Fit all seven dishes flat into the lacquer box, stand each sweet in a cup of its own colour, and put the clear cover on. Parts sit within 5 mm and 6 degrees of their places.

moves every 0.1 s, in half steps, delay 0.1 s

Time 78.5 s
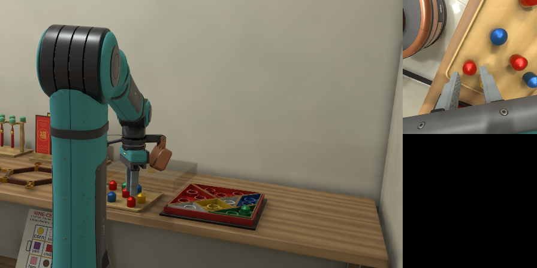C510 R457604575500600500457500590031

R501518498
R499524497
R499524497
R499518497
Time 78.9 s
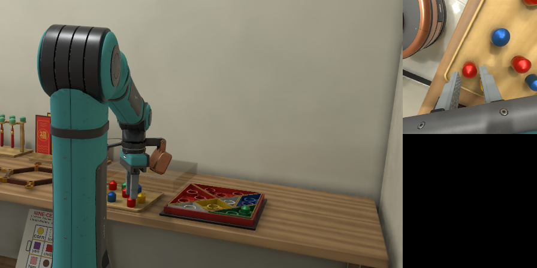C510 R457607576500600500457500590031

hold
hold
hold
R501498498500500500497
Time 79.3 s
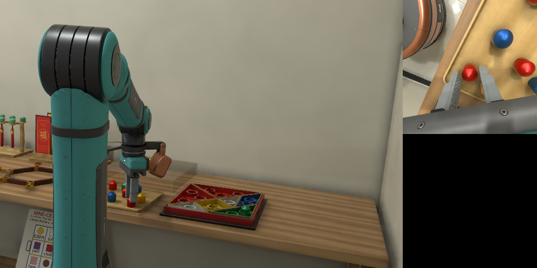C510 R457609575500600500457500590031

R501500498500500500496
hold
R498498499502500501497
hold
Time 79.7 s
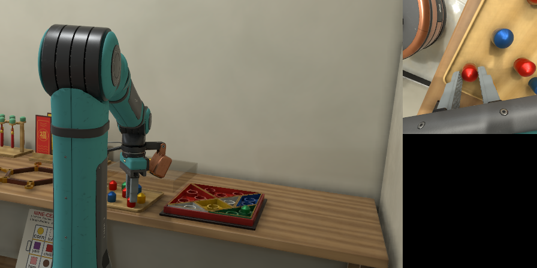C510 R457610575500600500457500590025

R499498497500500500497
R501498498
hold
R501488498
